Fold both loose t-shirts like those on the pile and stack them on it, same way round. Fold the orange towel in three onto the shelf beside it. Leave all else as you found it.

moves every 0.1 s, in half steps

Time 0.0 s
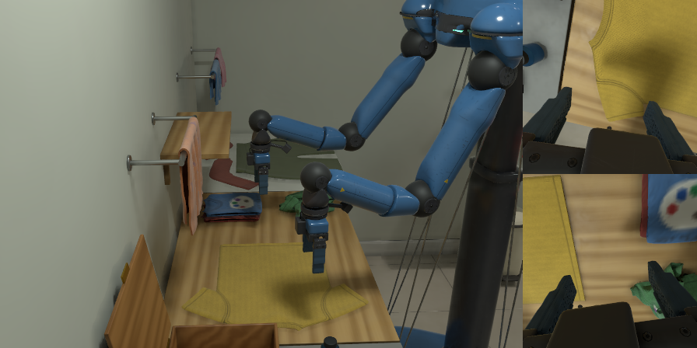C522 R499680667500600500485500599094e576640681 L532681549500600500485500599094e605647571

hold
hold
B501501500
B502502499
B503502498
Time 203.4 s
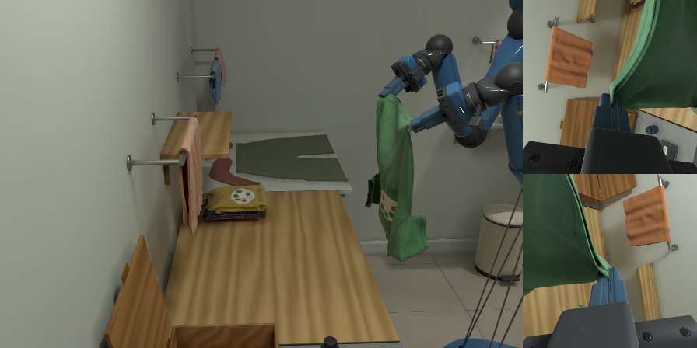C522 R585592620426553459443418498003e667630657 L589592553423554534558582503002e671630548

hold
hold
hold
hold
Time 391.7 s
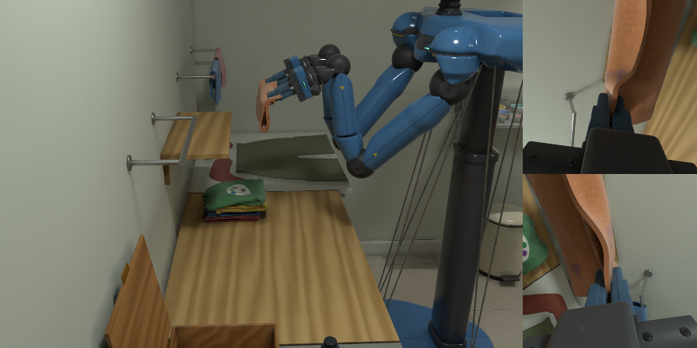C522 R505602710409542498458409499009e578655718 L506602662409542498542591501008e580654654

R501500502
L501498502
hold
hold
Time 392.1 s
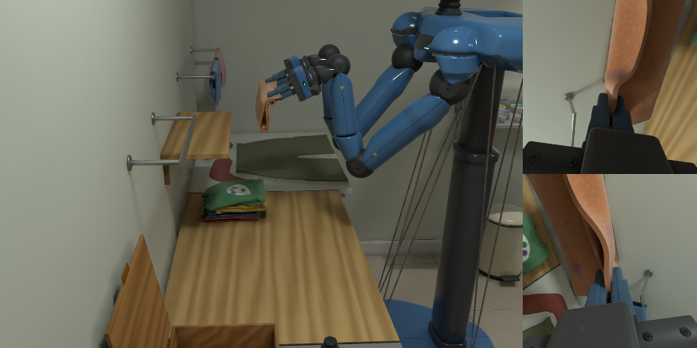C522 R505602710409542498458409499009e578655718 L506602662409542498542591501008e580654654

hold
hold
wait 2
R494498501 L496498500
R488498503 L488498500
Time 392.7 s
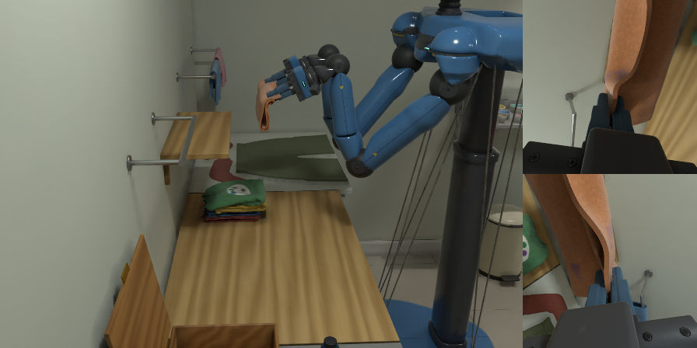C522 R504602710409542498458409499009e577654718 L505602662409542498542591501008e580654654

R483498503 L482498501
R480498502 L480498502
R479498503 L478498502
R477498505 L478498502
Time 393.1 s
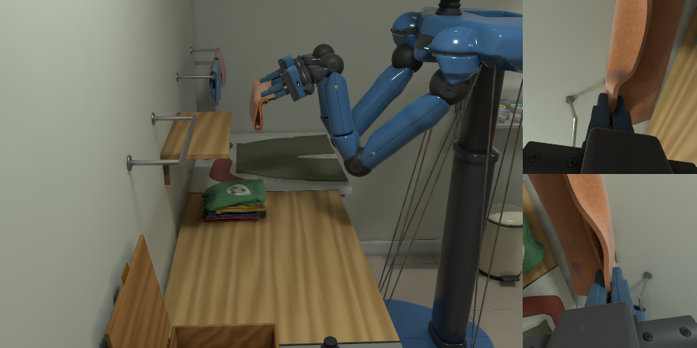C522 R500602711409542498458409499009e576653719 L500602662409542498542591501008e579653654

R474496504 L474498504
R472496503 L472498503
R470498504 L469498502
R467498503 L467498503
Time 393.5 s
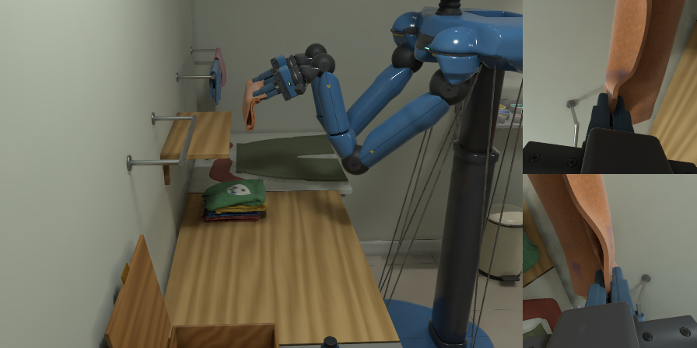C522 R493601711409542498458409499009e574652720 L494601663409542498542591501008e576651653

R465498505 L464498503
R461498505 L463496504
R459498506 L461498505
R459498506 L460498503
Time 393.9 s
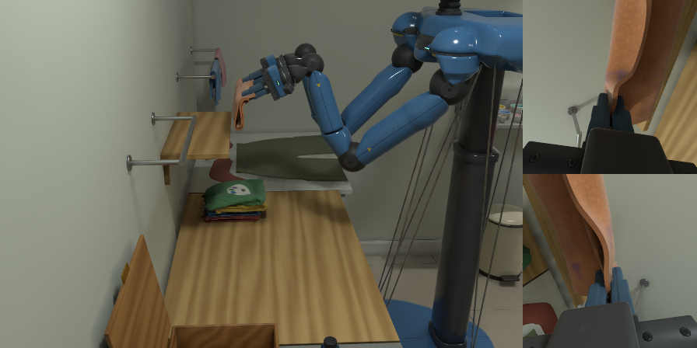C522 R485601712409542498458409499009e571649722 L486601664409542498542591501008e573648653

R458498504 L457498502
R455498504 L457498502
R454496505499500503500 L454498502
R453498503 L453498503499498503500
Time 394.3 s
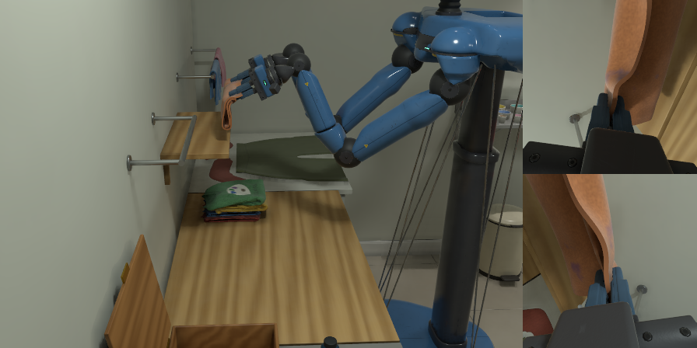C522 R474601713409542498458409499009e567646723 L474601665409542498542591501008e570644652

R453498503 L453498503
R451498504 L452498501
R448498503 L450498502501500502500
R447500501 L447500501
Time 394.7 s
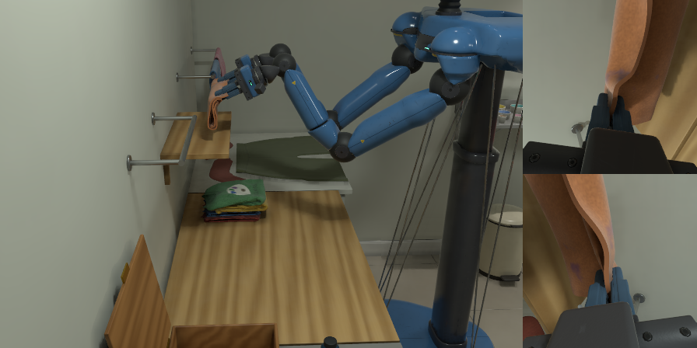C522 R462601714409542498458409499009e563641724 L463601666409542498542591501008e566639652

R445500502 L444502501
R445502502 L444502501
R445504502 L444504501500500500500
R445506502500500500500 L444506501
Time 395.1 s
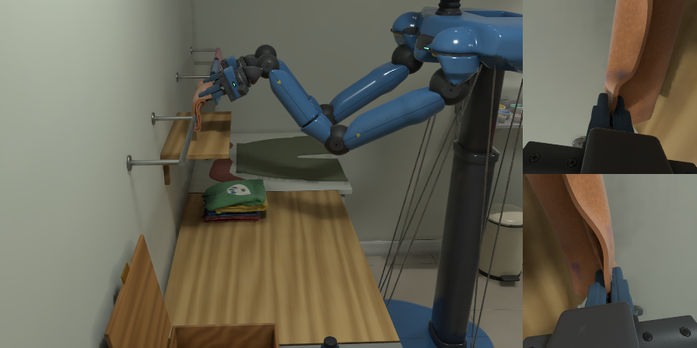C522 R450603714409542498458409499009e559636725 L450603666409542498542591501008e561633652

R449508500 L449508500
R453508500 L455510499
R458514500 L460514499500500500500
R462520499500500500500 L462520499
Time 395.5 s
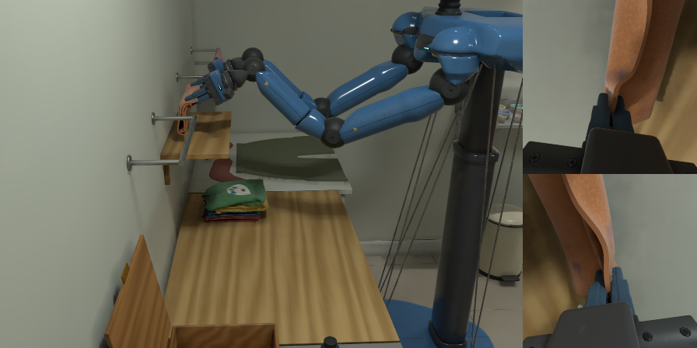C522 R439606714410543498457410499009e555630725 L440606666410543498543590501008e557627651

R469530500 L469530500500500500500
R479540501499500498500 L478542499501500497500
R496544500501500497500 L497544499500500496500
R512540500500500496500 L513540499500500496500
